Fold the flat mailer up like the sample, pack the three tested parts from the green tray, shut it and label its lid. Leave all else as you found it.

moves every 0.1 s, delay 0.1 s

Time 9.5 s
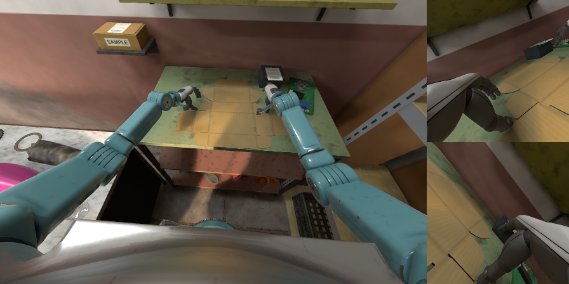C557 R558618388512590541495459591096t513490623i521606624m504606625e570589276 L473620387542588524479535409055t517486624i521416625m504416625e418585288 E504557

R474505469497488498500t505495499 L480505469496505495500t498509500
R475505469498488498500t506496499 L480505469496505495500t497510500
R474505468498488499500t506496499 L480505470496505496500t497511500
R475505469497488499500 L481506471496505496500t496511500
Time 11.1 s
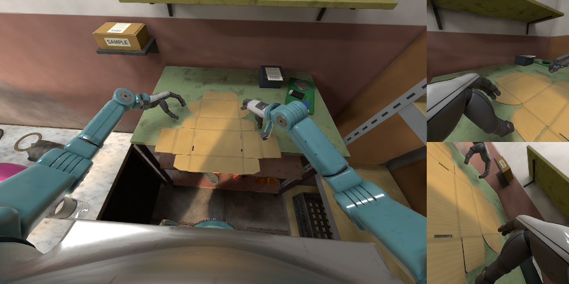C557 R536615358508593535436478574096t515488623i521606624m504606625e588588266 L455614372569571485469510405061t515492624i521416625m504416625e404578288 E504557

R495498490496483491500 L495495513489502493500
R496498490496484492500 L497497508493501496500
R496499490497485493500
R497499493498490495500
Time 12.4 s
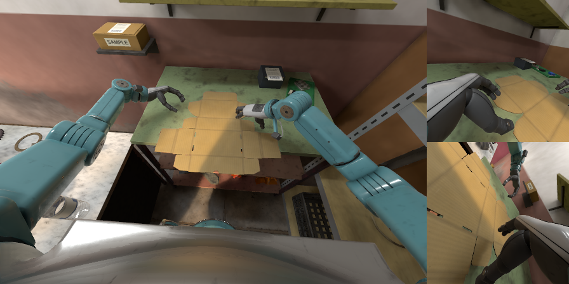C557 R534615353513594532414495550096t515488623i521606624m504606625e591582270 L454613377575561475467501405059t515490624i521416625m504416625e412571297 E504557

Re497492497 L500500500e512481506
R500500500e497493497 L500500500e512480507
Re498495498 L500500500e510484506
Le505492503
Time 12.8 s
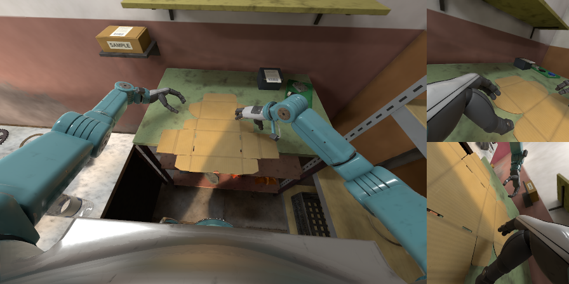C557 R534618354513594532414495550096t515488623i521606624m504606625e590583271 L454616378575561475467501405059t515490624i521416625m504416625e416568301 E504557

hold
hold
hold
hold
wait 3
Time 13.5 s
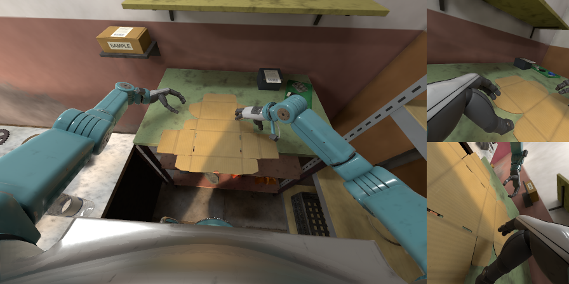C557 R534619354513594532414495550096t515488623i521606624m504606625e590583271 L454616379575562475467500405059t515490624i521416625m504416625e417566302 E504557

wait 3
Re492507497
Re486514494
Re483516494
hold
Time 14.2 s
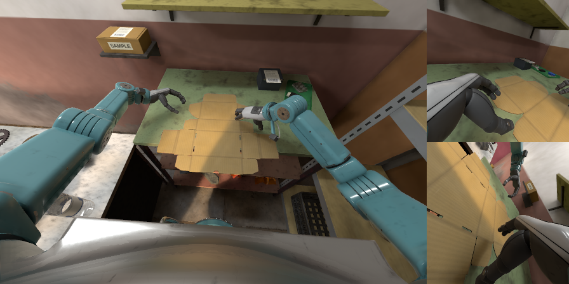C557 R534619354513594532414494550096t515488623i521606624m504606625e587586270 L454616379575561475467501406059t515490624i521416625m504416625e417566302 E504557

Re494505498
hold
hold
hold
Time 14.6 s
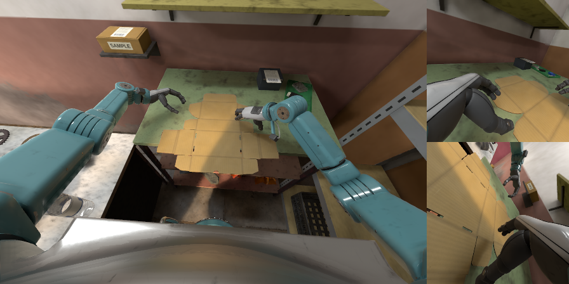C557 R534619354513594532414495550096t515488623i521606624m504606625e584589268 L454616379575562475467500405059t515490624i521416625m504416625e417566302 E504557

R498500496 L498500498500498500500
R496501490500499499500 L495500496500496499500
R490503476499498499500 L488504496500491497500
R485505462499498498500 L484507500500486496500
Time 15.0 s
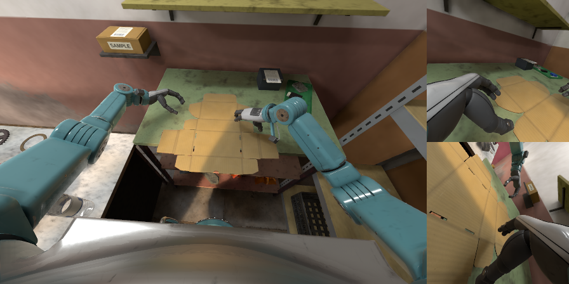C557 R533619351513594533413495550096t515488623i521606624m504606625e585589267 L452616378576561478471501404060t515490624i521416625m504416625e413571298 E504557

R482506453499498498500 L488509505499483495500
R482507452498498498500 L496508511499482495500
R485511459498498498500 L502509514500482495500
R488514469 L505510515500482495500
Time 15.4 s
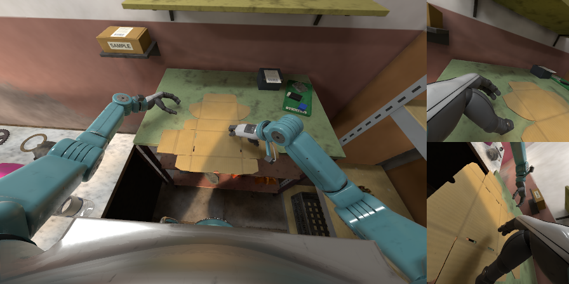C557 R525622330515594531412499547096t515488623i521606624m504606625e586595256 L449620382584555500499501400060t515490624i521416625m504416625e408581288 E504557

R493515482 L505509514500484495500
R497515493 L505507511500487496500
R500513498504500499500 L503505506500492498500
R500509498509500499500 L502502503
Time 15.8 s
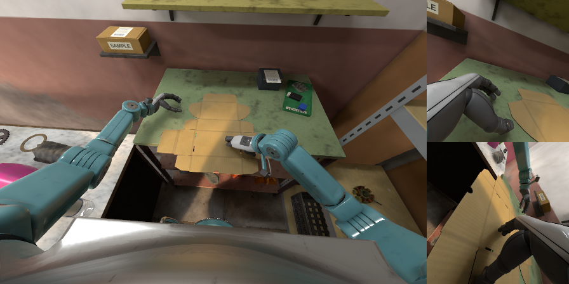C557 R523628325516594531412499547096t515488623i521606624m504606625e586597251 L451623387585550515517500401060t515490624i521416625m504416625e410584287 E504557

R500507497513500499500
R501507497516500499500
R501507497518500499500
R501507498517500498500 L502500500
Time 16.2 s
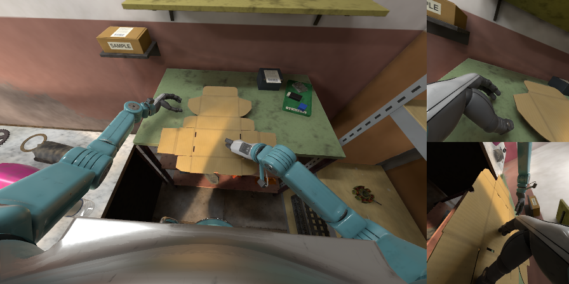C557 R522629325517583553412489545096t514487623i520606624m504606625e587600240 L451623388585550516518500402060t515490624i521416625m504416625e411585287 E504557

R501506499512500498500t502501500i502500500 L511500500
R501505500507500499500 L521500499
Rt503501501 L534500499
L542500498
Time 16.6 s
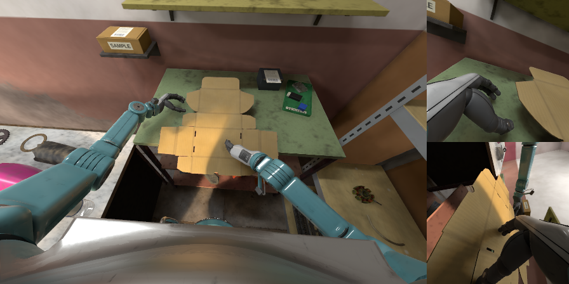C557 R522629324518575563411484544096t514487622i520606624m504606625e586601234 L457623387585550516518500402060t515490624i521416625m504416625e412585286 E504557

R501504502498500499500t503502501 L545499498
R501504502496500499500 L543499498
R501504503493500498500t504502501 L533498498
R501504503490500497500i503499500 L523495496500501498500
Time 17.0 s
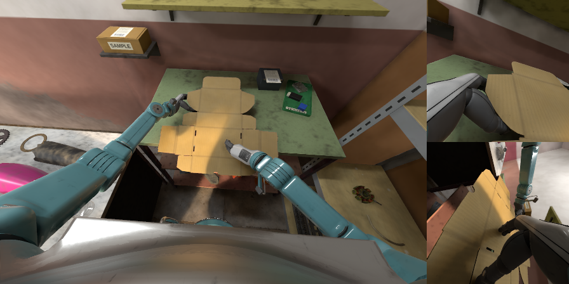C557 R522629325518577561411486544096t516487623i519606624m504606625e586601235 L475623386585550516518500402059t515490624i521416625m504416625e418587287 E504557

R500504503488500496500t501502500 L515486492501504493500
R500505503488501495500t499501500i505499501 L514479485501507489500
R501508503492501494500t498499500 L515479478501510488500
R501511503497501493500t498498500i506501500 L516483473501513488500t502503500
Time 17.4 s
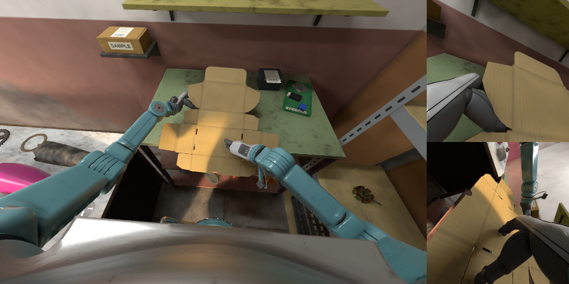C557 R522627325520584551411493545096t518489623i519604625m504606625e586600242 L481615382591540510511500401057t513488624i521416625m504416625e419588286 E504557

R502513503502502491500t498499500i506502499 L517491467500515490500t503504500
R502514502505502490500i507504498 L518498462500515492500t503506500e495510486
R502514502505502491500 L514505460500513495500t502506500
R502514502504502491500 L507510461500510499500t501505500
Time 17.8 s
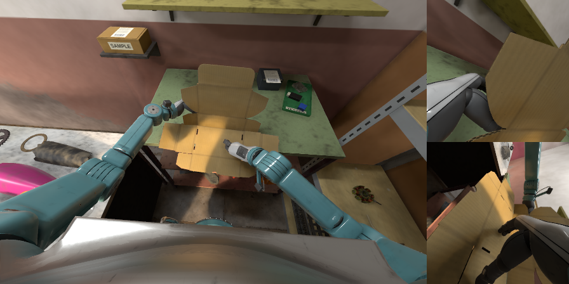C557 R522628325524577558411495545096t515488623i520605624m504606625e584601240 L487610365595527487486500401058t516489625i521416625m504416625e416592280 E504557

R501513503502502492500i507498501 L502515465500506502500
Ri507495502 L500518472501503503500t501505499
Ri506493503 L499514483501501503500
R503510501i506491503 L499507493t499504499
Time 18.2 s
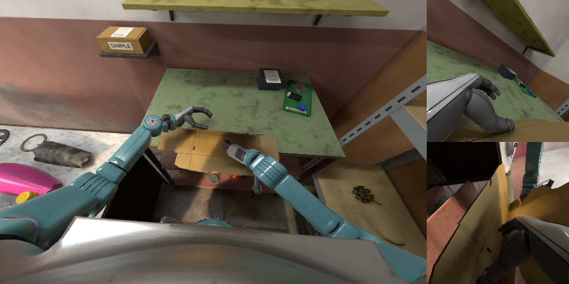C557 R522628325528574562411496545096t513487622i520606624m504606625e583602239 L487616353593530481480500402060t518491624i521416625m504416625e412596272 E504557

Rt503502501i506491503 L500503499t498503500
Ri506489503 L500501501
Rt503502501i506488503 L499499503t497503500
Rt504502501i506487503 L497496506500499500500t497502500
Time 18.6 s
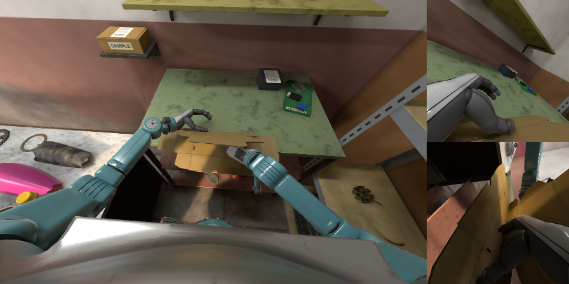C557 R522628325527574562411496545096t514487622i521605624m504606625e583602239 L487617352593531481481500402061t517491624i521416625m504416625e412596271 E504557

Ri506486503 L492490516500497501500t496502500
Rt504503501i505485503 L487486526500496502500
L482489532500495503500t497500500
Rt503504502 L478494534501495503500
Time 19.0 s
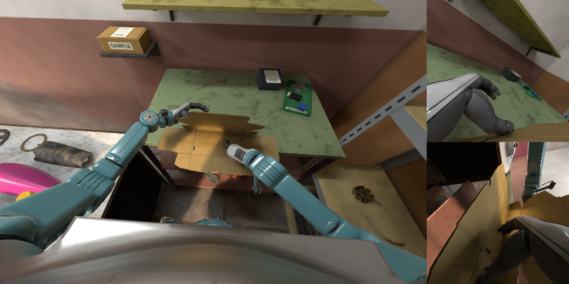C557 R521628325527574562411495545096t515486622i521604624m504606625e583602239 L483612360593532485485500401062t514493624i521416625m504416625e411594275 E504557

L474501533501494504500
Rt504505502 L471506530501495505500t500499500
L465508524501497507500
L460506518500499508500t502498500
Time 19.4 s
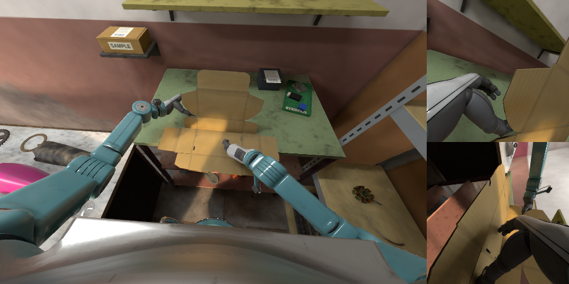C557 R521628325527574562411496545096t515487623i521604624m504606625e583602239 L470613374591540493492500400061t513491624i521416625m504416625e411587284 E504557

L455503512500502508500
Ri505486504 L456501507501504507500
Rt504505502 L469500504501504505500
L483500503500502503500
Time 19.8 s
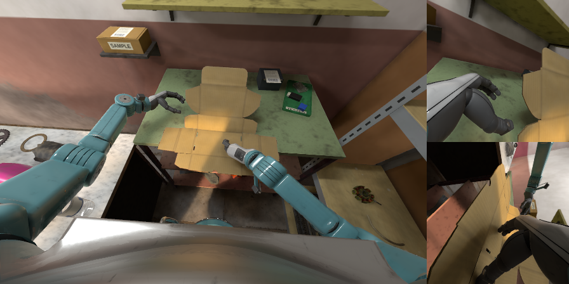C557 R521628325528574562411496545096t515487623i521604625m504606625e583602239 L452614378587548490488500401059t515490624i521416625m504416625e407581289 E504557

hold
L499502501500500501500
hold
L500501501
hold
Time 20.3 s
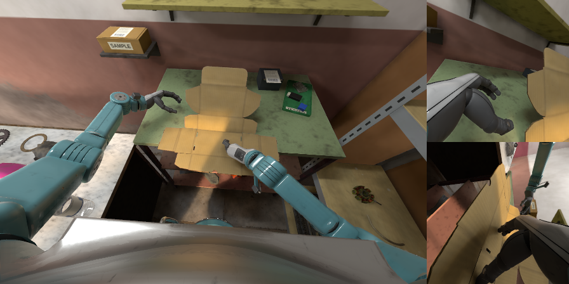C557 R521628325528574562411496545096t515488623i521604625m504606625e583602239 L451614378586550489487500401059t515490624i521416625m504416625e407580289 E504557

hold
Ri506486503
L500501502
hold
Ri505486503
L501501501
hold
R504511500t501508502i501488502m500494500 L500501501500501501500
R504510500t500512501i500485501m500489500 L499501500500502502500
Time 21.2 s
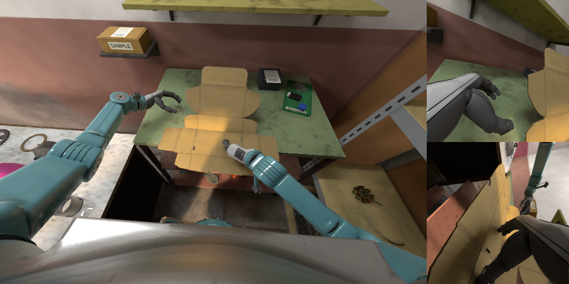C557 R521628325528574562411496545096t515487623i521604625m504606625e583602239 L451615378586550489487500401059t515490624i521416625m504416625e407579290 E504557

R504508500m500488500 L498501497501504504500
R504503501t502513501i502484501m500488500 L496501492502508508500
R504498500t502514501i502484501m500488500 L495500489503512511500
R503493499497501498500t501510501i502492502m500498500 L495500488504514512500
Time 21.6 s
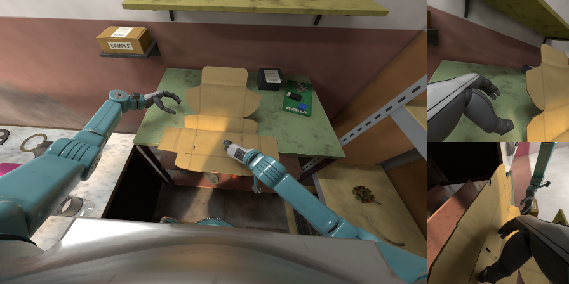C557 R522628325529574561411497545083t514498624i519598624m504593625e583602239 L450615376582556484481501402059t515490624i521416625m504416625e406578290 E504557

R503490498495502501500t501524499i501483501m500493499 L495500487504514513500
R502488495491503504500t502537494i500476498m500488498 L495500487504514513500
R501488491487504507500t503538491i500474496m500485498 L498501485504515512500
R501490489485504509500t500487501i501507500m500501501 L501501483505515511500e491495498
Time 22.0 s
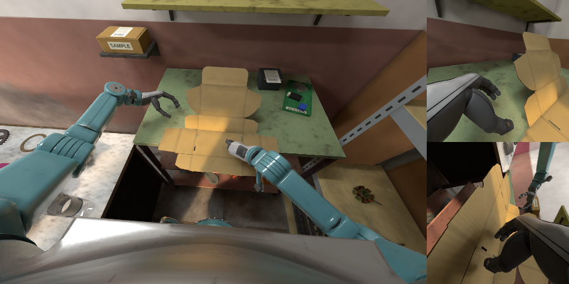C557 R523624323529579554412499548041t516524624i520576626m504583624e583601241 L447616370565571473461501408059t515490624i521416625m504416625e403575291 E504557

R502491489484505509500t498475504i501514502m500504502 L505501481507515510500e489498495
R502492488484505509500t498471504i500517501m500508501 L507501480507515509500
R501492488485505510500 L508501479507515509500
R499494488486505511500t500495500i500503500e496502499 L508501479507515509500
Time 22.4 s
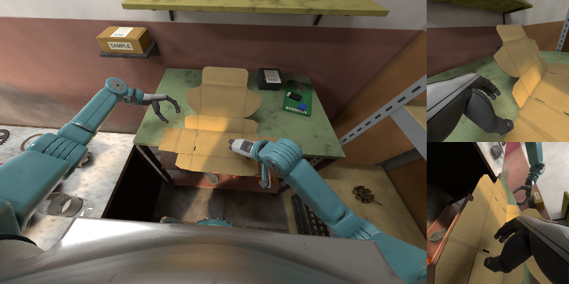C557 R523621318520592533416499554051t515515624i521581626m504582625e583600245 L448616362547582468441502419059t515490624i521416625m504416625e399574289 E504557

R496496487487506513500 L509501479507516509500
R494498485488506514500 L509501479508516509500
R492499485489506515500 L513501481508515508500
R492500485490506515500 L520502485508515506500
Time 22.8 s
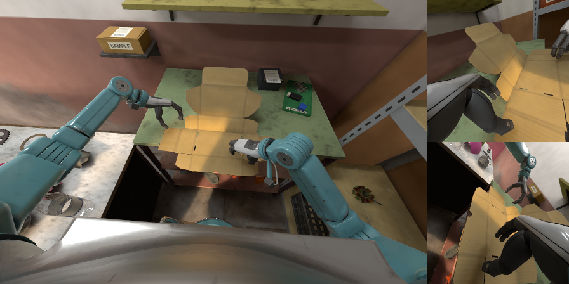C557 R521619310501599511422494562059t515510624i521584626m504584625e581602241 L451617352525592470423501437059t515490624i521416625m504416625e396575286 E504557

R492500485490507515500 L525503488509516505500
R492501485490507515500 L529504489510516505500
R492501485490506515500 L530504490510515505500
R492502485490506516500 L530504490510515505500
